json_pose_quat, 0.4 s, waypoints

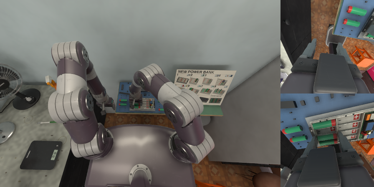R 381 47 928, -1 0 -100, 0 -100 0, 72. L 316 242 985, 0 0 -100, 0 -100 0, 70. Base. Camera 10 4 1734, 50 1 -86, 3 -100 0
{"right": {"position": [0.381, 0.047, 0.928], "rotation": [0.001, -1.000, 0.001, 0.003], "gripper": 0.072}, "left": {"position": [0.316, 0.242, 0.985], "rotation": [0.001, 1.000, 0.002, -0.001], "gripper": 0.070}, "base": [0.000, 0.000, 0.000]}

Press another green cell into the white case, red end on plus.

{"right": {"position": [0.381, 0.047, 0.931], "rotation": [-0.001, -1.000, 0.001, 0.001], "gripper": 0.070}}
